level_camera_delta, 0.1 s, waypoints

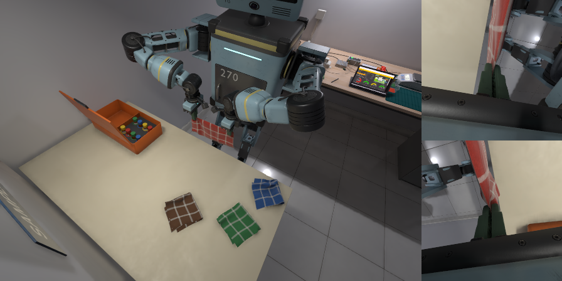R -49 678 775, 4 100 8, -52 9 -85, 3. L 134 679 670, 6 99 9, 54 -11 84, 2. Base. Camera 831, 4 74 67, 100 -6 0

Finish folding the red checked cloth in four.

R514509521499499501501 L511513516503501499498 B500499500
